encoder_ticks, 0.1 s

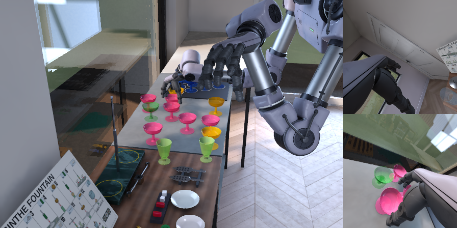R joints 10 1 88 -27 -73 48, 519 -348 107, -1 0 -100, 69 -72 0, 89, tips 15 -5 124, 25 98 125, 5 99 125, -11 40 66, -27 38 59. L joints 20 19 138 -39 -109 8, 387 465 476, 10 58 -81, -68 -56 -48, 96, tips 15 12 123, 26 -105 124, 5 -106 125, -16 -106 122, -40 -102 103. Torso joints 740. Base. Camera 470 1165 762, 3 -90 -44, -100 -3 -1
2164,2054,3047,1745,1221,2597,89,15,-5,124,25,98,125,5,99,125,-11,40,66,-27,38,59,2271,2260,3619,1607,812,2138,96,15,12,123,26,-105,124,5,-106,125,-16,-106,122,-40,-102,103,740,0,0,2048

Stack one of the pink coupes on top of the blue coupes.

2164,2051,3046,1747,1232,2591,89,15,-5,124,25,98,125,5,99,125,-11,40,65,-27,38,59,2271,2260,3619,1608,811,2138,96,15,12,123,26,-105,124,5,-106,125,-16,-106,122,-40,-102,103,740,0,0,2048
